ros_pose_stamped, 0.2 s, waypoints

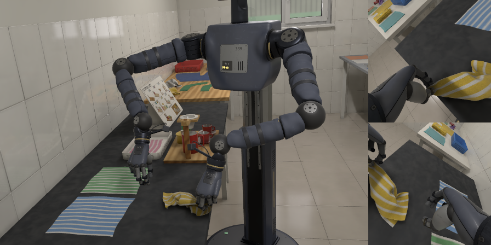R 520 -184 98, -15 5 -99, 96 26 -13, 30, tips 15 25 124, 24 69 125, 6 70 125, -10 40 66, -22 39 60. L 515 65 50, -23 -18 -96, -97 -7 25, 0, tips 16 -43 122, 22 -57 125, 8 -54 124, -10 -43 56, -22 -42 51. Base. Camera 1423 658 706, -77 -55 -31, -56 83 -8
right_pose: {position: {x: 0.5197, y: -0.1843, z: 0.0976}, orientation: {x: -0.609, y: -0.789, z: 0.025, w: 0.074}}
right_gripper: {position: 0.0297}
right_thumb: {thumb_x: 0.0146, thumb_y: 0.0247, thumb_z: 0.1240}
right_index: {index_x: 0.0238, index_y: 0.0692, index_z: 0.1253}
right_middle: {middle_x: 0.0061, middle_y: 0.0696, middle_z: 0.1250}
right_ring: {ring_x: -0.0098, ring_y: 0.0402, ring_z: 0.0659}
right_little: {little_x: -0.0217, little_y: 0.0390, little_z: 0.0598}
left_pose: {position: {x: 0.5154, y: 0.0651, z: 0.0496}, orientation: {x: 0.730, y: -0.667, z: -0.027, w: 0.146}}
left_gripper: {position: 0.0000}
left_thumb: {thumb_x: 0.0165, thumb_y: -0.0427, thumb_z: 0.1222}
left_index: {index_x: 0.0219, index_y: -0.0567, index_z: 0.1252}
left_middle: {middle_x: 0.0078, middle_y: -0.0543, middle_z: 0.1237}
left_ring: {ring_x: -0.0101, ring_y: -0.0433, ring_z: 0.0558}
left_little: {little_x: -0.0219, little_y: -0.0415, little_z: 0.0512}
base: {forward: 0.0000, left: 0.0000, turn_left: 0.000}

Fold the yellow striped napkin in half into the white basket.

right_pose: {position: {x: 0.5225, y: -0.1759, z: 0.0935}, orientation: {x: -0.603, y: -0.794, z: 0.029, w: 0.073}}
right_gripper: {position: 0.0294}
right_thumb: {thumb_x: 0.0148, thumb_y: 0.0247, thumb_z: 0.1240}
right_index: {index_x: 0.0238, index_y: 0.0686, index_z: 0.1253}
right_middle: {middle_x: 0.0060, middle_y: 0.0697, middle_z: 0.1250}
right_ring: {ring_x: -0.0099, ring_y: 0.0401, ring_z: 0.0654}
right_little: {little_x: -0.0213, little_y: 0.0390, little_z: 0.0595}
left_pose: {position: {x: 0.5170, y: 0.0768, z: 0.0436}, orientation: {x: 0.728, y: -0.666, z: -0.025, w: 0.160}}
left_thumb: {thumb_x: 0.0193, thumb_y: -0.0678, thumb_z: 0.1091}
left_index: {index_x: 0.0200, index_y: -0.0405, index_z: 0.1182}
left_middle: {middle_x: 0.0054, middle_y: -0.0434, middle_z: 0.1173}
left_ring: {ring_x: -0.0104, ring_y: -0.0430, ring_z: 0.0556}
left_little: {little_x: -0.0214, little_y: -0.0415, little_z: 0.0512}
